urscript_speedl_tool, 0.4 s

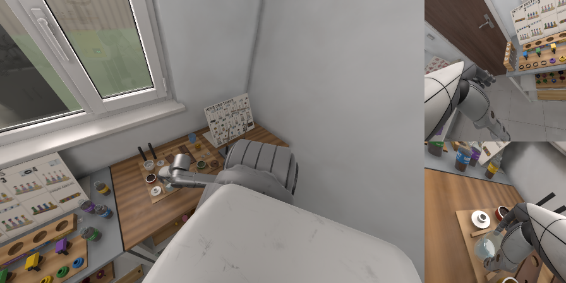R -245 724 407, 0 100 0, -96 0 29, 34, tips 13 14 134, 16 81 135, 7 47 75, -11 43 66. L -571 403 -387, 0 100 0, 91 0 -41, 104, tips 9 10 133, 25 -112 135, 6 -113 135, -11 -113 131. Base. Head -66 44. Camera 775, 0 70 72, 100 0 0

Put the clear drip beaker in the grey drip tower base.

speedl(in_tool([-0.016, -0.012, -0.063, 0.00, 0.00, 0.00]), a=5) # right
rq_move(209) # right
set_thumb([0.000, 0.000, 0.000]) # right
set_index([0.000, 0.000, 0.000]) # right
set_middle([0.000, 0.000, -0.012]) # right
set_ring([0.000, 0.004, -0.010]) # right
speedl(in_tool([0.000, 0.000, 0.000, 0.00, 0.00, 0.00]), a=5) # left
rq_move(0) # left
set_thumb([0.000, 0.000, 0.000]) # left
set_index([0.000, 0.000, 0.000]) # left
set_middle([0.000, 0.000, 0.000]) # left
set_ring([0.000, 0.000, 0.000]) # left
set_base([0.000, 0.000, 0.000])
set_head([0.00, 0.00])
